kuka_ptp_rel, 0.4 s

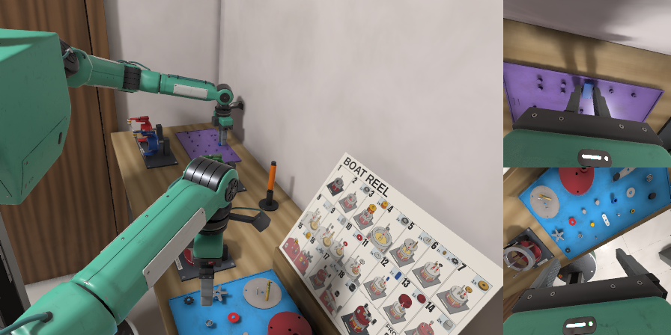R joints 69 54 -69 116 -100 98 -121, 518 -256 998, 0 0 -100, 0 -100 0, 110. L joints 31 65 -36 69 71 -81 16, 541 666 824, 0 0 -100, 37 -93 0, 24. Torso joints 680. Base. Camera 530 -764 1536, 9 86 -50, 100 -6 8

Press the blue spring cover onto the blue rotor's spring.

L: PTP_REL {A1 0.00, A2 -0.25, A3 -0.08, A4 -0.27, A5 -0.13, A6 0.14, A7 -0.08}
